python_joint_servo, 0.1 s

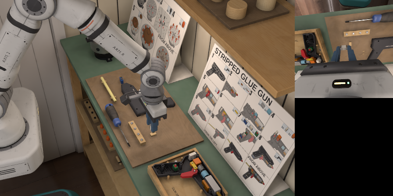R joints 15 27 111 1 43 -25, 534 -129 102, 0 1 -100, -15 99 1, 23. Torso joints 520. Base. Camera 291 -936 1035, 20 69 -69, 96 -27 0
arm.servo_j([0.269, 0.464, 1.931, 0.010, 0.748, -0.431])
arm.gripper.move(0.023)
torso.move(0.520)
base.move(0.000, 0.000, 0.000)

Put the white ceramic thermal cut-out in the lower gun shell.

arm.servo_j([0.383, 0.519, 1.834, -0.004, 0.791, -0.544])
arm.gripper.move(0.000)
